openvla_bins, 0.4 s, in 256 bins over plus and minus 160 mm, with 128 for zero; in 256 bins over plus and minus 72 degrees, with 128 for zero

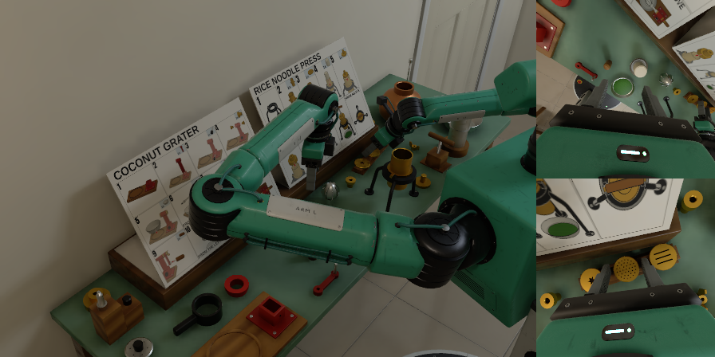R 327 -94 1831, -38 44 81, 68 -46 57, 57. L 109 -6 1423, 0 77 64, 20 -63 75, 64. Base. Camera 1111, 0 -78 -63

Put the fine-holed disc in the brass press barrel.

129 129 128 128 128 128 104 128 128 128 128 128 128 147 128 128 128
